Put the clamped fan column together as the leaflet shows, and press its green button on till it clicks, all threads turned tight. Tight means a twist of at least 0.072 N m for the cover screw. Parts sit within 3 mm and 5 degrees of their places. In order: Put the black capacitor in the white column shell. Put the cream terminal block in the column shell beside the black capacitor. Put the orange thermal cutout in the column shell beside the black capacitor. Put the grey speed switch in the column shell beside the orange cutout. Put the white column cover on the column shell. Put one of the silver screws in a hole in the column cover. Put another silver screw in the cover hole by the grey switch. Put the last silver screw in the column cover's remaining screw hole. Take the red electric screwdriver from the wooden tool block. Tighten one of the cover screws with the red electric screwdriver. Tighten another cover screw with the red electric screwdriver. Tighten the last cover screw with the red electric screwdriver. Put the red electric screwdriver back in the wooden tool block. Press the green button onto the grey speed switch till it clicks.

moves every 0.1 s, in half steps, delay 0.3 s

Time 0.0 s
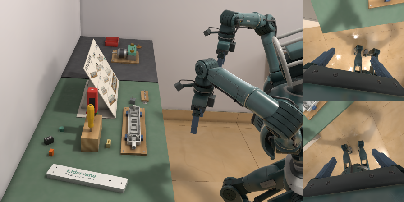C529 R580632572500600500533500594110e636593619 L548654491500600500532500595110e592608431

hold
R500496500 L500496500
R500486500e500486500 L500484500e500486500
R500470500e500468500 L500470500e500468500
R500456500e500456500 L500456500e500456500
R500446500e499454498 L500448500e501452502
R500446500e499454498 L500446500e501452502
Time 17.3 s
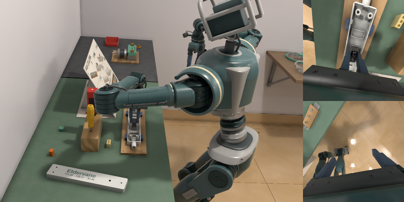C529 R568666663500600500554500584110e642624666 L490701560500600500400500496019e467635490

L500510500
L500510500
L500508500
hold
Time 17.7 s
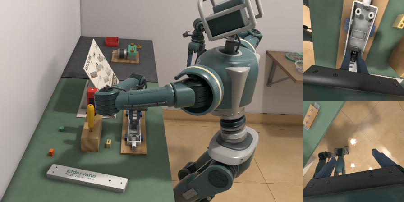C529 R568666663500600500554500584110e642624666 L490703560500600500400500496019e467636490

hold
L500500500500500500510
L500500500500500500509
hold
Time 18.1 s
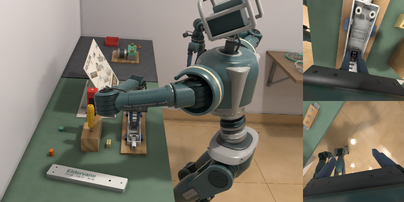C529 R568666663500600500554500584110e642624666 L490704560500600500400500496019e467637490

hold
L497490497500504500500
L494464492500510500500
L484454484500524500523
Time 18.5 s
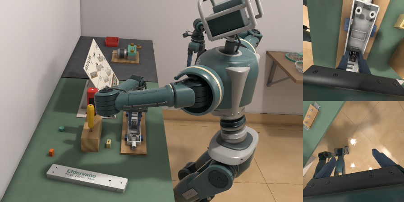C529 R568666663500600500554500584110e642624666 L491704560500600500400500496028e467637490

L474468472500544500500
L467488460500560500500
L461498457500566500500
L461502457500568500500
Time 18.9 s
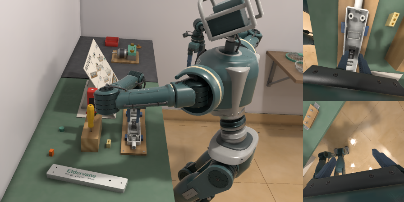C529 R568666663500600500554500584110e642624666 L488698558500600500400500508034e467634488

L463504458500568500500
L463504458500568500500
L461504457500566500500e517486455
L461504457500566500500
